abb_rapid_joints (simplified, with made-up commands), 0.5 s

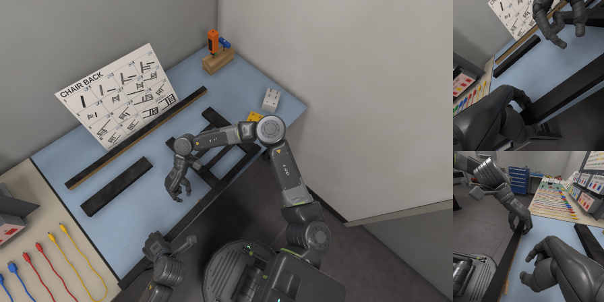R joints 115 45 -124 85 -25 61 132, 469 -166 70, -46 18 -87, 35 93 0, 11, tips 15 29 124, 15 66 126, 6 44 74, -10 40 66, -21 39 60. L joints 73 26 -77 120 36 -92 71, 447 16 15, 0 0 -100, -97 23 0, 32, tips 15 -23 124, 23 -70 125, 6 -69 125, -10 -40 66, -21 -39 60. Torso joints 202. Base. Camera 274 -46 930, 16 -40 -90, -87 -49 7
T_ROB_R: MoveAbsJ [114.7,45.2,-124.5,85.2,-25.1,60.6,132.1], v10, fine, tool0;
T_ROB_R: g_MoveTo 10.8;
T_ROB_R: Set_thumb [14.8,29.2,124.1];
T_ROB_R: Set_index [15.3,66.4,126.1];
T_ROB_R: Set_middle [6.2,43.8,74.4];
T_ROB_R: Set_ring [-10.2,40.0,65.9];
T_ROB_R: Set_little [-21.2,39.0,59.5];
T_ROB_L: MoveAbsJ [72.8,26.4,-76.5,120.4,35.7,-91.9,71.2], v10, fine, tool0;
T_ROB_L: g_MoveTo 31.6;
T_ROB_L: Set_thumb [15.0,-22.8,124.4];
T_ROB_L: Set_index [23.3,-69.8,125.2];
T_ROB_L: Set_middle [6.0,-69.1,125.3];
T_ROB_L: Set_ring [-10.0,-40.2,65.8];
T_ROB_L: Set_little [-21.1,-39.0,59.9];
Set_torso [202.0];
Set_base [0.0,0.0,0.0];

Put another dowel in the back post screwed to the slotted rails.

T_ROB_R: MoveAbsJ [114.8,45.0,-124.4,85.2,-25.0,60.8,132.2], v10, fine, tool0;
T_ROB_R: Set_thumb [15.0,29.2,124.1];
T_ROB_R: Set_index [15.1,65.9,126.0];
T_ROB_R: Set_middle [6.1,43.7,74.4];
T_ROB_R: Set_ring [-10.3,40.3,65.6];
T_ROB_R: Set_little [-20.8,39.0,59.5];
T_ROB_L: MoveAbsJ [73.0,26.3,-76.1,118.4,36.3,-89.5,69.1], v20, fine, tool0;
T_ROB_L: g_MoveTo 11.9;
T_ROB_L: Set_thumb [17.4,-50.0,116.1];
T_ROB_L: Set_index [22.3,-56.7,121.9];
T_ROB_L: Set_middle [5.4,-55.4,120.6];
T_ROB_L: Set_ring [-10.0,-40.2,62.8];
T_ROB_L: Set_little [-21.1,-39.0,57.4];
Set_base [0.1,-0.2,0.0];
